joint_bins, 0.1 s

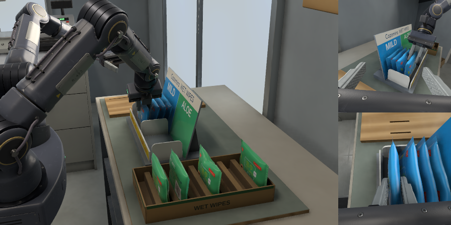R joints -32 60 10 81 7 28 118, 457 241 113, 4 59 -81, 100 1 6, 23. L joints 79 45 40 72 32 88 61, 441 456 202, 46 -87 -19, -88 -47 0, 110. Torso joints 505. Base. Camera 234 -1009 611, 23 90 -38, 97 -25 -2

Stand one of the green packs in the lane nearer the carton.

121 123 121 131 124 121 130 53 128 128 128 128 128 128 128 254 128 128 128 128
